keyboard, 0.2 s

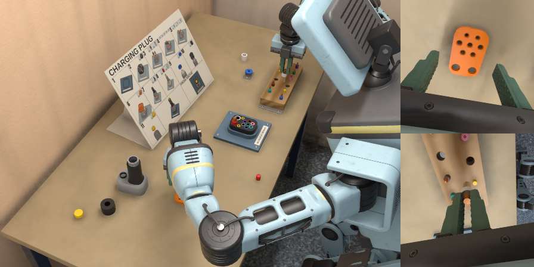R 299 964 1265, 1 100 0, 91 -1 -42, 10. L -43 1045 822, 0 100 1, -96 0 26, 76. Base. Camera 1091, 0 71 70, 100 0 0

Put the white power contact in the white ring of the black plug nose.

R> a34 r10 s31 x10
